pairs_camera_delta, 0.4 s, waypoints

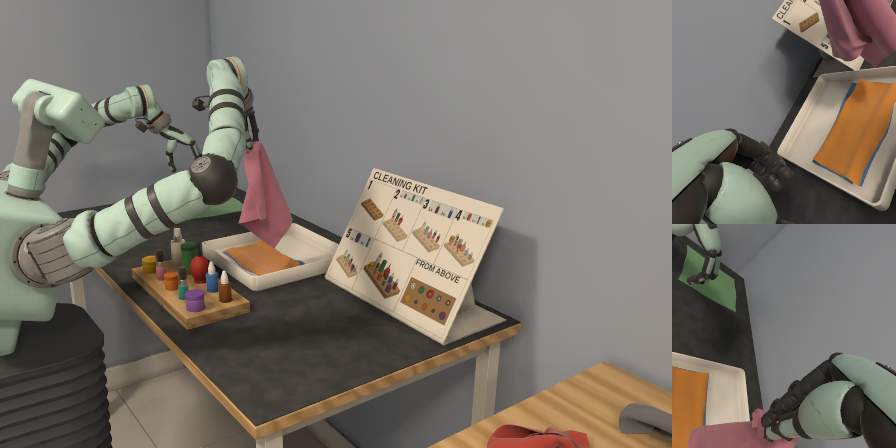R -200 -186 1543, 13 91 40, 15 -42 90, 0, tips 11 36 105, 19 39 104, 3 45 108. L -401 -149 1759, 0 95 32, -97 7 -22, 40, tips 13 -13 104, 17 -65 105, 4 -66 105. Base. Camera 1461, 0 -95 -32

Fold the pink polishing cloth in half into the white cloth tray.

R: position x=+2 y=-2 z=+0 rotation rx=+0.2 ry=+0.7 rz=-0.1 thumb thumb_x=+3 thumb_y=+14 thumb_z=-4 index index_x=-2 index_y=-5 index_z=-2 middle middle_x=+1 middle_y=-11 middle_z=-5 | L: position x=-3 y=+0 z=+3 rotation rx=-0.3 ry=-2.0 rz=-0.2 grip=+1 thumb thumb_x=+0 thumb_y=+0 thumb_z=+0 index index_x=+0 index_y=+0 index_z=+0 middle middle_x=+0 middle_y=+1 middle_z=+0 | base forward=+0 left=+0 turn_left=+0.0
